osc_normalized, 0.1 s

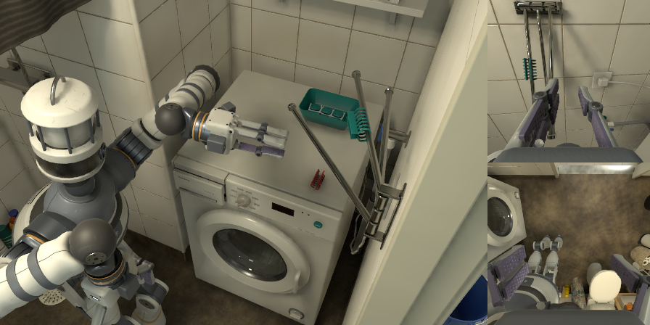R 345 -220 277, 0 0 -100, 0 -100 0, 120. L 498 149 443, 98 16 -8, -8 0 -100, 32. Camera 713 -452 1071, -30 62 -73, 91 42 -1

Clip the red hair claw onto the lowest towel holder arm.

[0.000, 0.000, 0.000, 0.000, 0.000, 0.000, -1.00, 0.044, 0.092, -0.112, -0.022, 0.095, -0.013, 0.42]
